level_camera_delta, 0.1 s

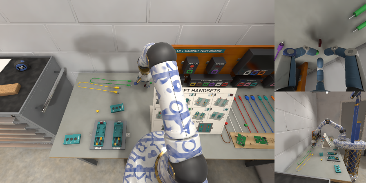R 67 747 614, 12 97 23, -27 -19 95, 23, tips 0 -20 133, 17 10 133, -17 10 133. Base. Camera 793, 0 82 58, 100 0 0

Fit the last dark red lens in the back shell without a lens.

R496498499486479504501t500500500i500500500m500500500 B500500500
